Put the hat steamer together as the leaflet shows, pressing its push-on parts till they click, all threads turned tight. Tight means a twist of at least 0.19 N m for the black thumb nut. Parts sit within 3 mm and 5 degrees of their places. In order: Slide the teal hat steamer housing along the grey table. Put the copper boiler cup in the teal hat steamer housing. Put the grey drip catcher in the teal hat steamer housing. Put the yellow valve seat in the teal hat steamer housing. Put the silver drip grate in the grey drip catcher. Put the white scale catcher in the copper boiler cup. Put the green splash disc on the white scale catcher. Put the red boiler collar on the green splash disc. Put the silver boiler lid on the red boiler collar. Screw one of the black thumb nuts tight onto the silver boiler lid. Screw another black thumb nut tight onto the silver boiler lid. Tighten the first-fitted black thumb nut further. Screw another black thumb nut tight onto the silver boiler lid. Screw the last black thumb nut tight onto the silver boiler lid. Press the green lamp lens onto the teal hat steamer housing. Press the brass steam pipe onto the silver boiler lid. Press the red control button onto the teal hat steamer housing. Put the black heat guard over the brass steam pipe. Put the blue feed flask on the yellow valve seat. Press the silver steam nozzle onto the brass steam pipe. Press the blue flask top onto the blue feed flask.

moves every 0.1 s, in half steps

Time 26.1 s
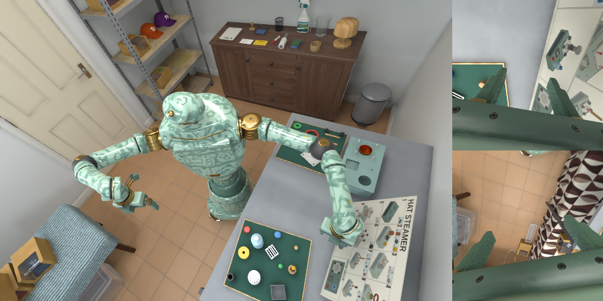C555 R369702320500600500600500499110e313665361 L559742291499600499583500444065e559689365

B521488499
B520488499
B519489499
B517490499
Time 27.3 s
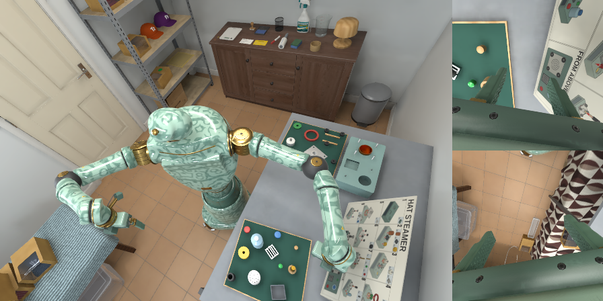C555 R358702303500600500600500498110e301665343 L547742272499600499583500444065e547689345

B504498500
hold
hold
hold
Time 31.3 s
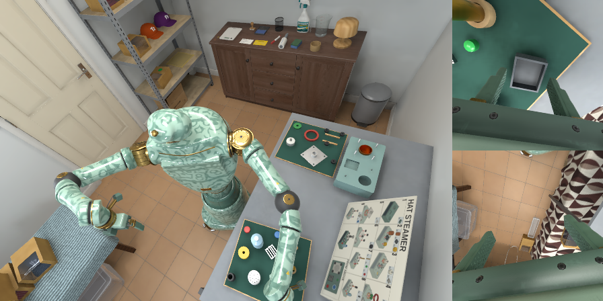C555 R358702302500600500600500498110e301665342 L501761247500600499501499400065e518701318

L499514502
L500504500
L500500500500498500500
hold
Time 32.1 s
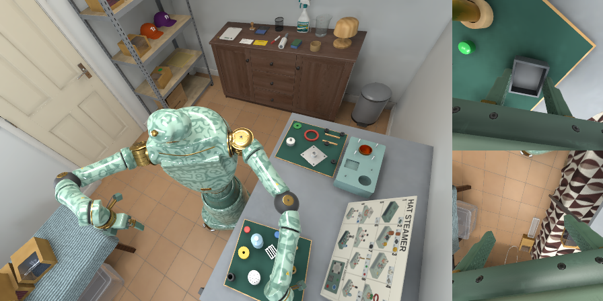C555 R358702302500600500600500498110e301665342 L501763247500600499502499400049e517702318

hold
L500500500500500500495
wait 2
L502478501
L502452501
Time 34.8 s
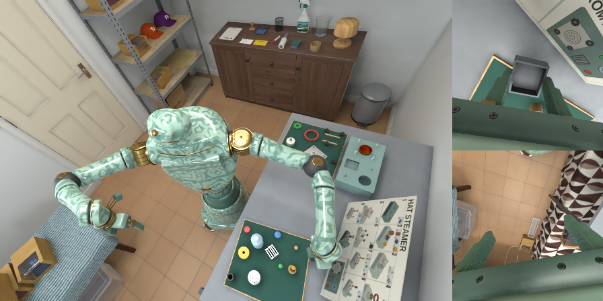C555 R358702302500600500600500498110e301665342 L543755278500600499502499400049e550696350

B500500509
B499501524
B498501541
L504500501499500502500 B498501554
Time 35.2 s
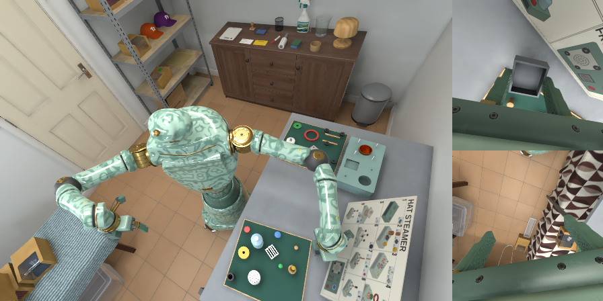C555 R365702298500600500600500505110e305665334 L551755287500600500509500400049e554696360

B498501563
B498501566
B498501564
B498501556
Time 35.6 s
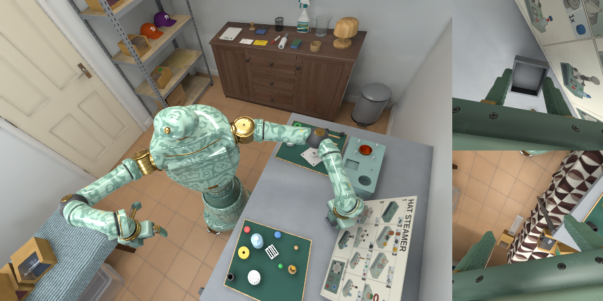C555 R387702290500600500597500525110e321665314 L572755316499600499528499404049e560696387

B498501544
B499501529
B500501513
hold
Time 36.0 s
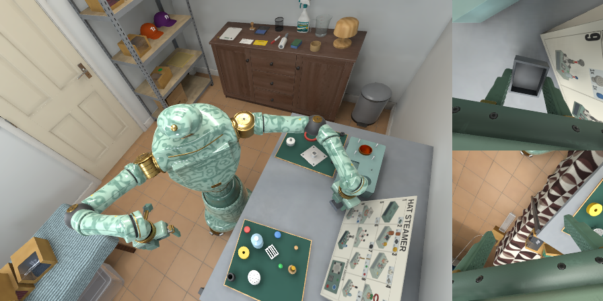C555 R399702289500600500594500534110e331665306 L580755332499600499537499407049e561696401

hold
hold
hold
hold
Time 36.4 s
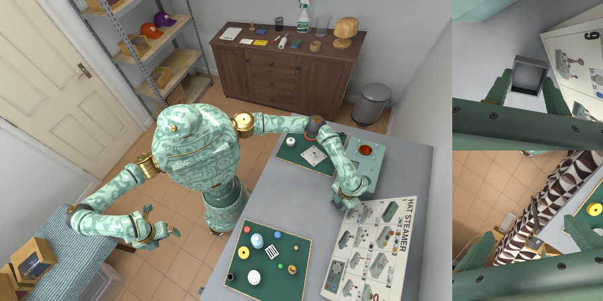C555 R398702288500600500594500534110e331665306 L580755331499600499537499407049e561696401

hold
L503474508500502500500
L509452516500506500500
L520448531500518500500
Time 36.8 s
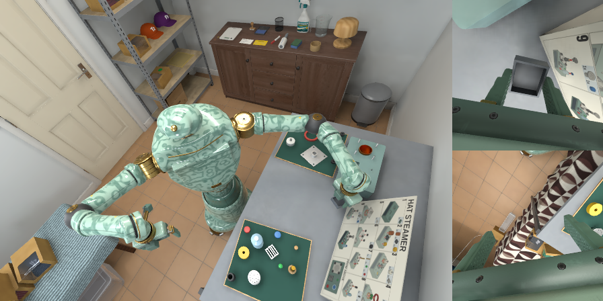C555 R398702288500600500594500534110e331665306 L581749334500600499533499406049e562695403

L531454547500530500500
L536460555500534500500
L539464560500536500500
L538466562500536500500
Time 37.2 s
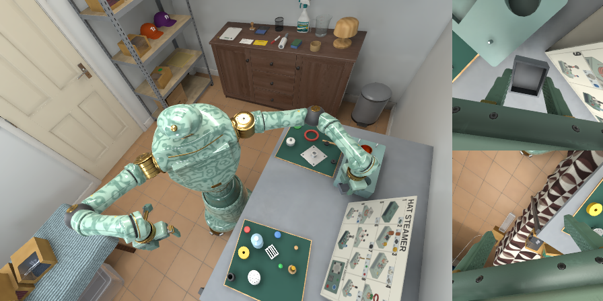C555 R398702288500600500594500534110e331665306 L590740346500600499507499400049e562692411

L538472562500536500500
L539480560501536498500
L540486561503536499500
L540492561500536500500
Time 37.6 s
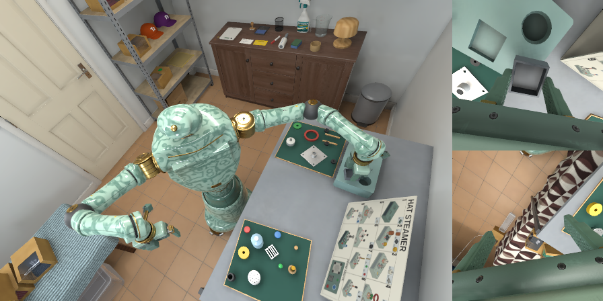C555 R398702288500600500594500534110e331665306 L598736359500600499479499402049e561691420

L538498562500536500500
L538502562500534500500
L538504558500534500500
L529512546501528498500
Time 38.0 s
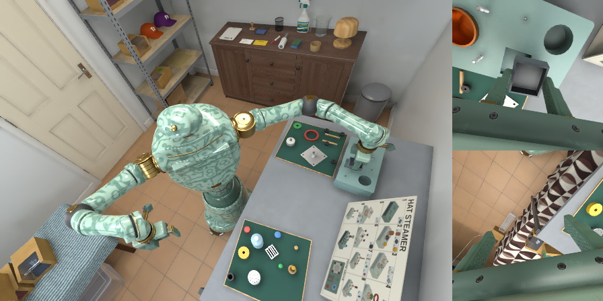C555 R398702288500600500594500534110e331665306 L606737372500600499455499411049e560690427

L520524531501518498500
L511534517500510500500
L503538508
L501526503
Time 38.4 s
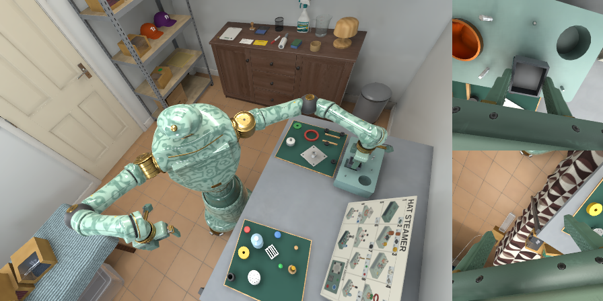C555 R398702288500600500594500534110e331665306 L608745375500600500449500414049e560690429

hold
hold
hold
hold
L493498506
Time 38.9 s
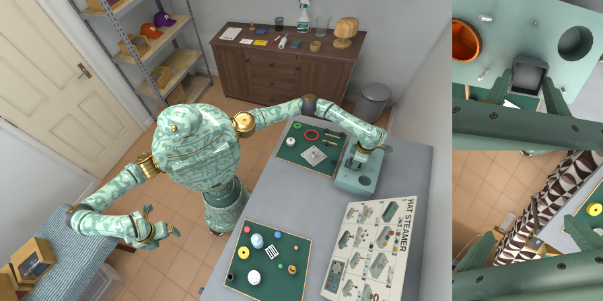C555 R398702288500600500594500534110e331665306 L608745376500600500449500414049e560690429

L487498510
L490498509
hold
L499500502
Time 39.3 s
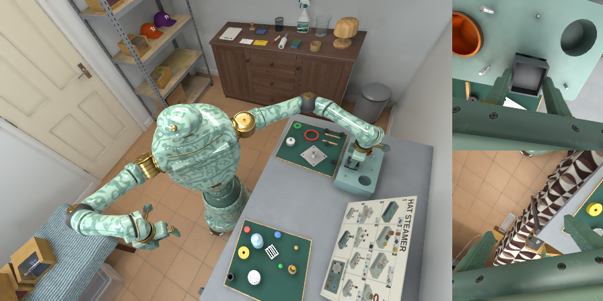C555 R398702288500600500594500534110e331665306 L607745377500600499449500414049e559690431

hold
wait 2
L502502501498500499500
L502504501
L501506503499500497500
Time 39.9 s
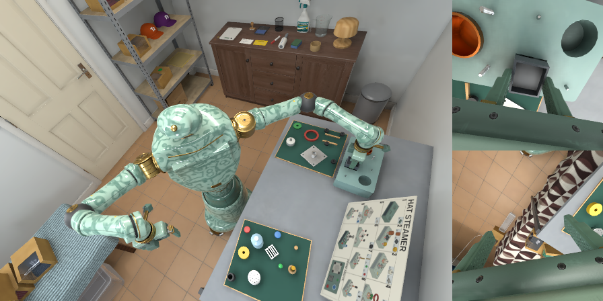C555 R398702288500600500594500534110e331665306 L607746377500600499449499414049e559690432

L499506502
L498508499
L500508500
L500506500
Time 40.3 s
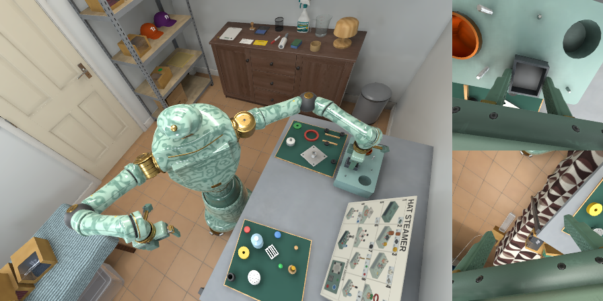C555 R398702288500600500594500534110e331665306 L607748377501600499449500414049e559690432

hold
hold
L499498502
hold
L500504500
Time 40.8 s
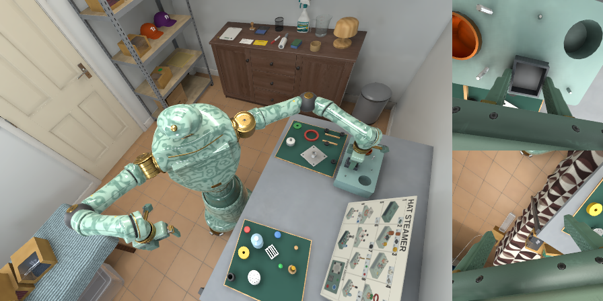C555 R398702288500600500594500534110e331665306 L607748377501600499449499414049e559690432

L500508500
L499508502
L499506502500500500510
L499502502500500500508
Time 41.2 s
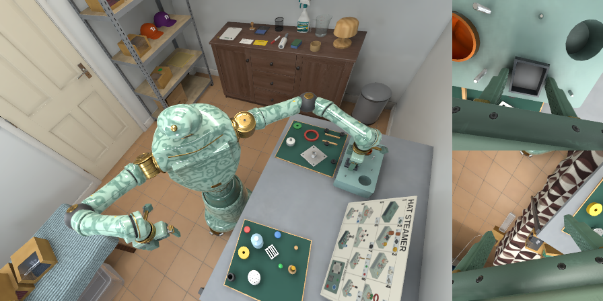C555 R398702288500600500594500534110e331665306 L607750377501600499449499414059e559690432

L498496499
L496476499
L491456494
L474456483
